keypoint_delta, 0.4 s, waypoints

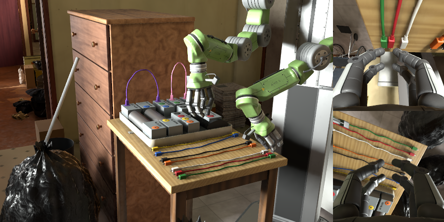R 129 426 1278, 9 99 -9, -69 0 -72, 14, tips 18 -15 147, 18 15 146, -18 15 147, -18 -15 147. L 427 587 1350, 52 83 23, -41 1 91, 15, tips 18 16 147, 18 -15 147, -18 -16 147, -18 16 147. Base. Camera 636, 0 31 95, 100 0 0

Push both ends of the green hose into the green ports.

R499500500t500500500i500501500m500500500r500500500 L490513512506496504506496504i500499499m500500500r500501500 B500500500
